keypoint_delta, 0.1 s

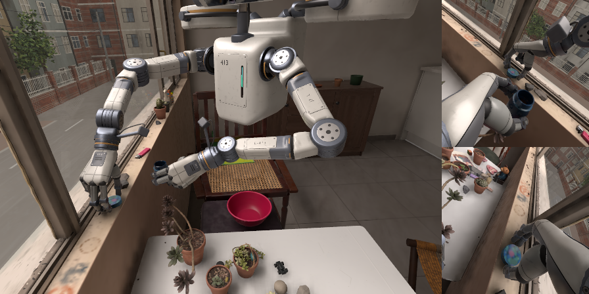R -313 403 499, 0 100 0, -12 0 -99, 47, tips 15 16 125, 24 79 126, 6 77 125, -10 40 66, -22 39 59. L -193 383 596, -75 47 47, 54 1 84, 40, tips 16 -18 124, 24 -73 125, 7 -74 125, -10 -43 56, -22 -42 51. Camera 618, -1 45 89, 100 3 0

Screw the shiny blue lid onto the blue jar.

R500500500499500492501500508t500504500i500494500m500495500r500500500l500500500 L500500500492500488508500512t502475494i499512498m500512496r500500500l500500500
